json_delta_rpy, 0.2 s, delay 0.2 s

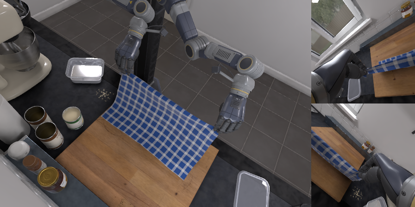R 488 310 1136, 25 6 -97, 94 21 26, 0, tips 16 38 125, 21 53 126, 4 53 125, -12 47 122, -27 49 110. L 490 720 1137, 26 6 -96, -94 -21 -27, 0, tips 13 -37 126, 17 -51 125, 4 -49 126, -13 -47 122, -27 -49 109. Camera 918 659 1754, -50 -23 -83, -57 81 12

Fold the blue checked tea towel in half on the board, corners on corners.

{"right": {"position": {"x": -7.0, "y": 0.2, "z": 44.8}, "rotation": {"roll": 1.1, "pitch": -4.7, "yaw": 1.3}}, "left": {"position": {"x": -7.8, "y": 0.3, "z": 44.2}, "rotation": {"roll": 1.1, "pitch": -4.8, "yaw": 1.3}}}
